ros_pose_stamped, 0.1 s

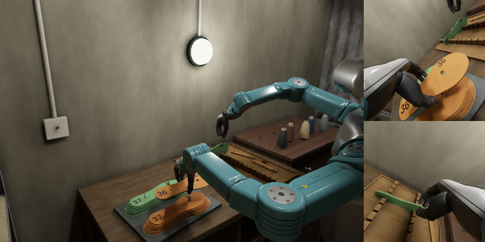R 644 -98 163, 6 4 -100, 84 -53 3, 13, tips 15 32 125, 24 61 126, 7 61 126. L 576 327 115, 11 -14 -98, -87 46 -16, 54, tips 15 -10 124, 23 -81 125, 6 -77 125. Base. Camera 115 996 614, 55 -78 -30, -81 -58 0
right_pose: {position: {x: 0.6438, y: -0.0983, z: 0.1632}, orientation: {x: -0.875, y: -0.482, z: -0.035, w: 0.004}}
right_gripper: {position: 0.0132}
right_thumb: {thumb_x: 0.0149, thumb_y: 0.0324, thumb_z: 0.1247}
right_index: {index_x: 0.0241, index_y: 0.0606, index_z: 0.1258}
right_middle: {middle_x: 0.0066, middle_y: 0.0607, middle_z: 0.1256}
left_pose: {position: {x: 0.5762, y: 0.3268, z: 0.1153}, orientation: {x: -0.511, y: 0.855, z: -0.090, w: 0.010}}
left_gripper: {position: 0.0538}
left_thumb: {thumb_x: 0.0150, thumb_y: -0.0102, thumb_z: 0.1241}
left_index: {index_x: 0.0234, index_y: -0.0814, index_z: 0.1252}
left_middle: {middle_x: 0.0064, middle_y: -0.0766, middle_z: 0.1252}
base: {forward: 0.0000, left: 0.0000, turn_left: 0.000}

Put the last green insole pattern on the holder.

right_pose: {position: {x: 0.6666, y: -0.1324, z: 0.1394}, orientation: {x: -0.823, y: -0.561, z: -0.033, w: -0.085}}
right_thumb: {thumb_x: 0.0148, thumb_y: 0.0325, thumb_z: 0.1247}
left_pose: {position: {x: 0.5722, y: 0.3653, z: 0.0900}, orientation: {x: -0.590, y: 0.807, z: -0.021, w: 0.005}}
left_gripper: {position: 0.0394}
left_thumb: {thumb_x: 0.0160, thumb_y: -0.0267, thumb_z: 0.1222}
left_index: {index_x: 0.0228, index_y: -0.0726, index_z: 0.1244}
left_middle: {middle_x: 0.0065, middle_y: -0.0679, middle_z: 0.1231}
